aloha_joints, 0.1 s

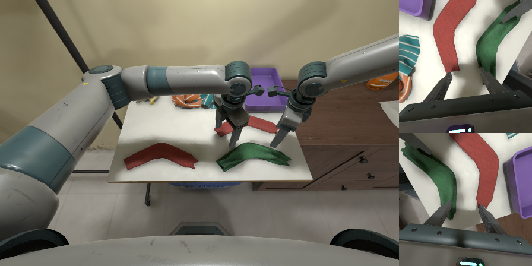R joints 117 43 -147 123 -93 49 -172, 491 -295 886, 0 0 -100, 89 -46 0, 85. L joints 73 4 -86 100 74 -95 32, 494 -99 885, 0 0 -100, -88 -47 0, 85. Torso joints 730. Base. Head 0 56. Camera 127 -2 1443, 56 0 -83, 0 -100 0
[1.277, 0.078, -1.500, 1.743, 1.286, -1.661, 0.558, 0.67, 2.048, 0.754, -2.562, 2.146, -1.622, 0.848, -2.995, 0.66, 0.730, 0.000, 0.000, 0.000, 0.000, 0.977]

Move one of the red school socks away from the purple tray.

[1.281, 0.077, -1.500, 1.707, 1.289, -1.652, 0.516, 0.66, 2.018, 0.761, -2.516, 2.098, -1.593, 0.877, -2.978, 0.64, 0.730, 0.000, 0.000, 0.000, 0.001, 0.977]
